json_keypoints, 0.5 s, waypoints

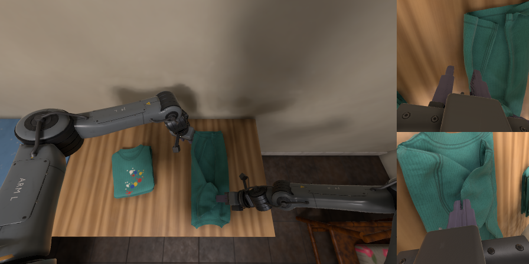R 228 -98 42, 0 64 -77, 0 77 64, 3. L 492 54 122, 3 -14 -99, -34 -93 12, 30. Base. Head 0 66. Camera 220 0 816, 41 0 -91, 0 -100 0
{"right": {"points": [228.1, -174.4, 133.8, 228.0, -106.3, 34.3, 228.0, -88.9, 48.8]}, "left": {"points": [487.9, 70.2, 240.3, 483.2, 30.2, 124.5, 500.1, 77.0, 118.5]}, "base": [0.0, 0.0, 0.000], "head": [0.000, 1.150]}

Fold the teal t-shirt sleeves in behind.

{"right": {"points": [228.1, -175.7, 132.5, 227.9, -106.4, 34.0, 228.0, -90.8, 47.1]}, "left": {"points": [490.0, 65.7, 237.3, 485.2, 25.8, 121.5, 502.1, 72.6, 115.5]}, "base": [-0.2, -0.2, 0.000], "head": [-0.011, 1.149]}
